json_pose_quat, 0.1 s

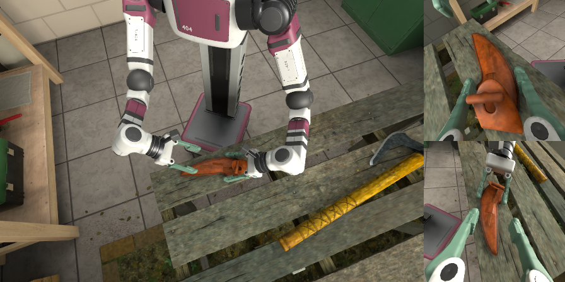R 476 99 102, -19 75 -63, 97 25 0, 60. L 436 211 18, 20 -77 -61, -97 -25 0, 76. Camera 662 258 768, -37 -17 -91, -35 94 -4
{"right": {"position": [0.476, 0.099, 0.102], "rotation": [0.339, -0.555, -0.713, -0.263], "gripper": 0.060}, "left": {"position": [0.436, 0.211, 0.018], "rotation": [0.271, 0.709, -0.548, 0.351], "gripper": 0.076}}

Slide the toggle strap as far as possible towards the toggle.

{"right": {"rotation": [0.338, -0.556, -0.712, -0.263], "gripper": 0.096}, "left": {"position": [0.437, 0.208, 0.016], "rotation": [0.270, 0.710, -0.545, 0.355], "gripper": 0.045}}
